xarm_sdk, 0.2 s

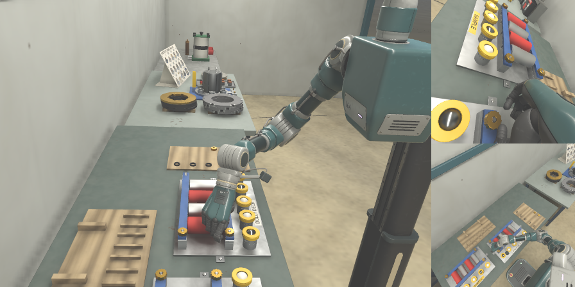R 417 49 50, -2 -5 -100, 39 92 -5, 14, tips 14 26 107, 17 66 107, 6 44 74, -10 40 66, -21 39 59. Base. Camera 494 816 693, -5 -91 -42, -100 3 5
arm.set_servo_cartesian([417.3, 48.8, 49.7, -177.2, 0.0, 156.9])
arm.set_gripper_position(125)
arm.move_thumb(13.9, 26.0, 106.6)
arm.move_index(17.4, 66.5, 107.4)
arm.move_middle(6.5, 43.8, 74.2)
arm.move_ring(-9.8, 40.4, 65.7)
arm.move_little(-20.9, 38.9, 59.2)
base.move(0.0, 0.0, 0.0)

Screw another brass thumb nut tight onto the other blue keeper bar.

arm.set_servo_cartesian([405.1, 46.5, 49.4, -177.3, -0.2, 156.9])
arm.set_gripper_position(120)
arm.move_thumb(17.9, 27.0, 105.6)
arm.move_index(17.4, 67.4, 108.1)
arm.move_middle(6.5, 43.8, 74.3)
arm.move_ring(-9.8, 40.4, 65.8)
arm.move_little(-20.6, 38.8, 59.2)
base.move(0.1, -0.1, 0.0)
